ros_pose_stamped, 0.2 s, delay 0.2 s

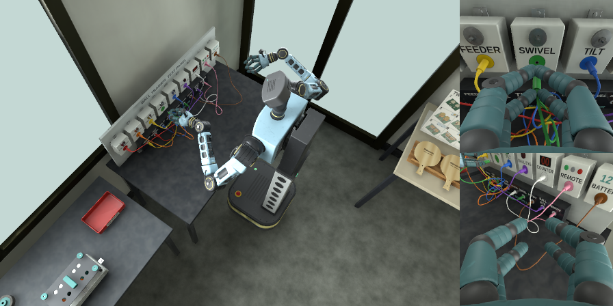R 418 -337 254, 68 61 -41, 67 -75 0, 21, tips 19 -19 131, 19 19 131, -19 19 131, -19 -20 131. L 594 167 212, 97 0 -26, 0 -100 1, 0, tips 19 3 130, 19 -6 131, -19 -7 131, -19 9 132. Base. Camera -211 853 1731, 23 -39 -89, -83 -56 3
right_pose: {position: {x: 0.4179, y: -0.3373, z: 0.2539}, orientation: {x: -0.784, y: -0.298, z: -0.509, w: 0.195}}
right_gripper: {position: 0.0214}
right_thumb: {thumb_x: 0.0186, thumb_y: -0.0187, thumb_z: 0.1308}
right_index: {index_x: 0.0186, index_y: 0.0189, index_z: 0.1313}
right_middle: {middle_x: -0.0186, middle_y: 0.0191, middle_z: 0.1309}
right_ring: {ring_x: -0.0186, ring_y: -0.0196, ring_z: 0.1308}
left_pose: {position: {x: 0.5940, y: 0.1665, z: 0.2115}, orientation: {x: 0.794, y: 0.002, z: 0.608, w: 0.004}}
left_gripper: {position: 0.0000}
left_thumb: {thumb_x: 0.0186, thumb_y: 0.0034, thumb_z: 0.1303}
left_index: {index_x: 0.0186, index_y: -0.0060, index_z: 0.1314}
left_middle: {middle_x: -0.0186, middle_y: -0.0068, middle_z: 0.1309}
left_ring: {ring_x: -0.0186, ring_y: 0.0089, ring_z: 0.1317}
base: {forward: 0.0000, left: 0.0000, turn_left: 0.000}

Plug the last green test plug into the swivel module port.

right_pose: {position: {x: 0.4182, y: -0.3372, z: 0.2538}, orientation: {x: -0.784, y: -0.298, z: -0.509, w: 0.195}}
right_middle: {middle_x: -0.0186, middle_y: 0.0191, middle_z: 0.1310}
right_ring: {ring_x: -0.0186, ring_y: -0.0203, ring_z: 0.1308}
left_pose: {position: {x: 0.5945, y: 0.1661, z: 0.2111}, orientation: {x: 0.794, y: 0.001, z: 0.608, w: 0.003}}
left_gripper: {position: 0.0078}
left_thumb: {thumb_x: 0.0186, thumb_y: 0.0146, thumb_z: 0.1303}
left_index: {index_x: 0.0186, index_y: -0.0110, index_z: 0.1303}
left_middle: {middle_x: -0.0186, middle_y: 0.0142, middle_z: 0.1189}
left_ring: {ring_x: -0.0186, ring_y: -0.0141, ring_z: 0.1197}
